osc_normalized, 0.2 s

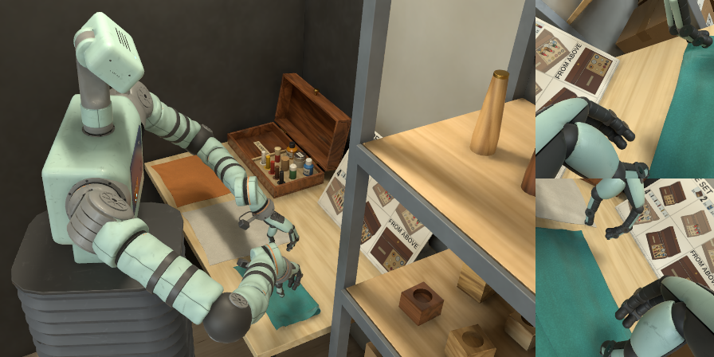R 435 -57 69, 0 0 -100, 68 73 0, 26, tips 13 20 104, 17 59 105, 4 58 105. L 434 108 68, 0 0 -100, -99 15 0, 26, tips 13 -20 104, 18 -58 106, 4 -59 105. Base. Camera 313 -1149 1218, 5 81 -59, 100 -6 0

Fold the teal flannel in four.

[-0.050, 0.026, -0.009, -0.001, -0.004, 0.197, 0.35, 0.000, 0.000, 0.000, 0.000, 0.000, 0.000, 0.000, 0.000, 0.000, 0.017, -0.046, 0.003, -0.010, -0.004, -0.173, 0.35, 0.000, 0.000, 0.000, 0.000, 0.000, 0.000, 0.000, 0.000, 0.000, 0.000, 0.000, 0.000]
